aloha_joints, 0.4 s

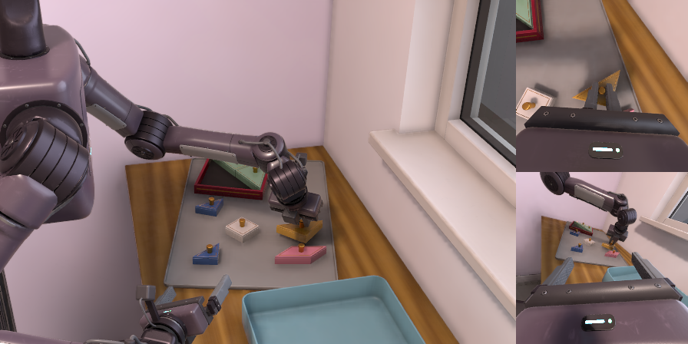R joints -45 14 27 120 -71 25 156, 297 -159 153, 54 84 -7, 78 -46 43, 110. L joints 39 12 -43 69 -50 -91 -46, 601 144 58, 35 44 -83, 78 -62 -1, 13. Torso joints 738. Base. Camera 137 -1140 959, 23 84 -49, 97 -26 1
[0.686, 0.202, -0.758, 1.212, -0.871, -1.593, -0.800, 0.12, -0.781, 0.237, 0.471, 2.096, -1.233, 0.437, 2.723, 1.00, 0.738, 0.000, 0.000, 0.000]

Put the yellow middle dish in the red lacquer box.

[0.532, 0.239, -0.493, 1.498, -1.059, -1.702, -0.931, 0.00, -0.782, 0.237, 0.471, 2.097, -1.233, 0.436, 2.723, 1.00, 0.738, 0.000, 0.000, 0.000]
